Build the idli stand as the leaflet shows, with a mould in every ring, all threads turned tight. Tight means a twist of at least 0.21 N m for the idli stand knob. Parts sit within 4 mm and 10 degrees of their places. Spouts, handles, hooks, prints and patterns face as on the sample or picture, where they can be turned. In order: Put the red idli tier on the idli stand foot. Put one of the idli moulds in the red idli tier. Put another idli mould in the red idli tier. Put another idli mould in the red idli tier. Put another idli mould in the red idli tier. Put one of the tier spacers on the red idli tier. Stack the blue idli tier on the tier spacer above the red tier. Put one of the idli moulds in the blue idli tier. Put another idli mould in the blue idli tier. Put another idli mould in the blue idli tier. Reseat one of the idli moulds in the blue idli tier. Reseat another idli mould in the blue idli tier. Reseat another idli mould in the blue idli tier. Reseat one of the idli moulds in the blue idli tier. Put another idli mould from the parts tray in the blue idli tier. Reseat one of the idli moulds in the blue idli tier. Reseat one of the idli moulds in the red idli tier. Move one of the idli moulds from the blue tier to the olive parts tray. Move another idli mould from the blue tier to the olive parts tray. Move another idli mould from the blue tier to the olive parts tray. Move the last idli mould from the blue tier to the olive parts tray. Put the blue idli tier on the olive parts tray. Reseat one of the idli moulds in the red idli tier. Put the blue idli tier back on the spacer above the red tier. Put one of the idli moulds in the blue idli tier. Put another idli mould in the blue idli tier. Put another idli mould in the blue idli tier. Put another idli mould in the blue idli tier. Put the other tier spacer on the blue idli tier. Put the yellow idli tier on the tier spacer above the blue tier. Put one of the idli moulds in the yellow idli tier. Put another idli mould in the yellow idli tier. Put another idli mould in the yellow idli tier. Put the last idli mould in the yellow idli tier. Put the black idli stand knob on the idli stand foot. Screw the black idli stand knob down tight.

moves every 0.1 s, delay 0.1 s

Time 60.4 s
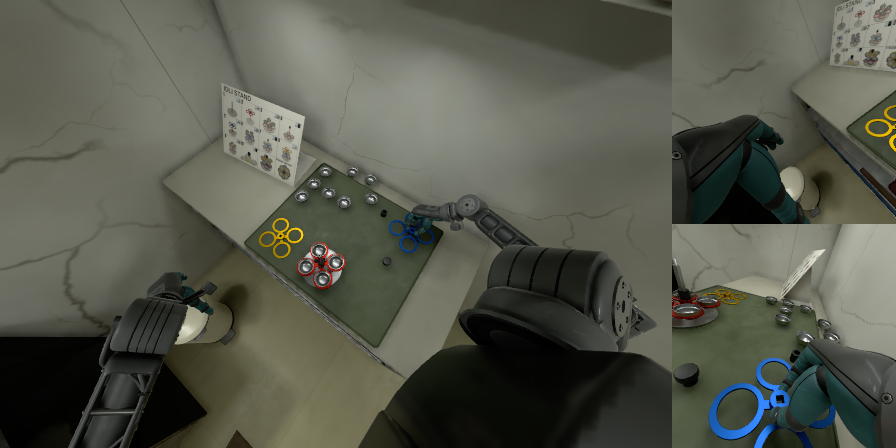C563 R572690345477594475425500567013t515524624i516559626m506544568r490540559e629616263 L413640276500600501577500437096t515512623i521394624m504394625r487393622e414609171

R481470494500482500500t502513497i502487496m500500497e501499512
R477474493500481500500t501515497i502486495m500500497e496504513
R473478491499480500500t501517496i502484494m500501498r500501499e497503518
R472481491499479500500t502518495i503483493m500501498e500497524
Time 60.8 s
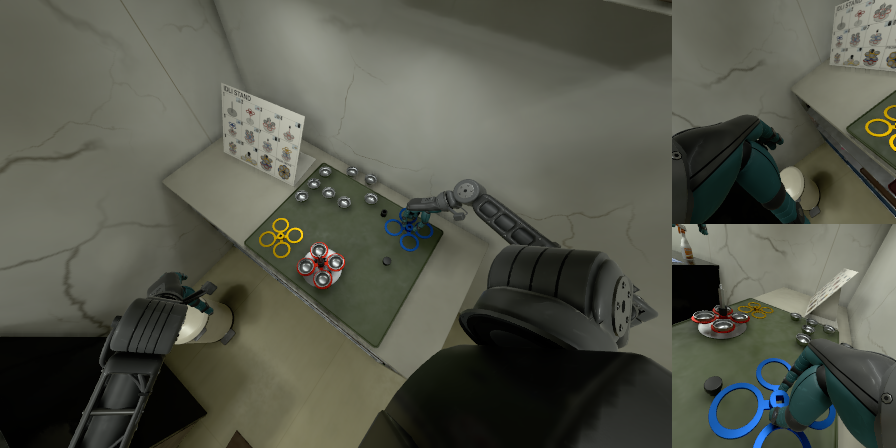C563 R564679342485594470411500546013t515523624i516559626m506544564r490541557e630614267 L413640276500600500577500437096t515512623i521394624m504394625r487393622e414609171

R471485490500480500500t502519495i503482493r500501499e499497526
R470488489500480500500r500501499
R469491489500480500500
R469491489500480500500
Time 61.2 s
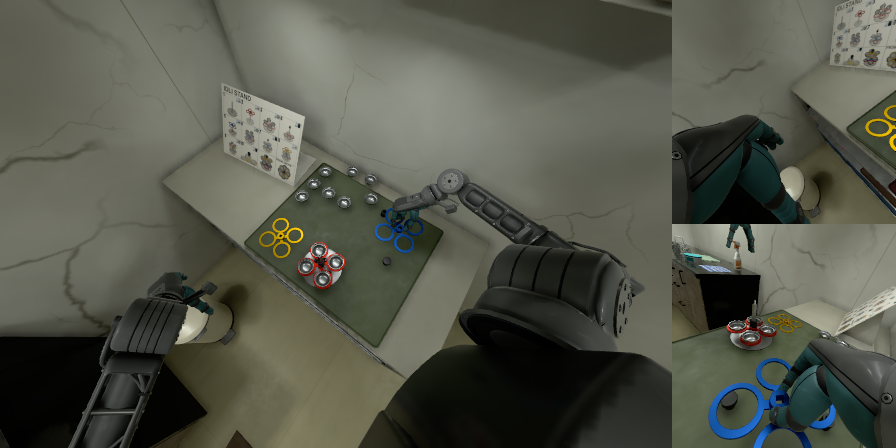C563 R553673337494594467402501519013t515524624i516559626m506545563r490543556e629613277 L413640276500600500577500437096t515512623i521394624m504394625r487393622e414609171

R468492488500480501500
R467492488499480501500
R467492488499480500500
R466491488500480500500
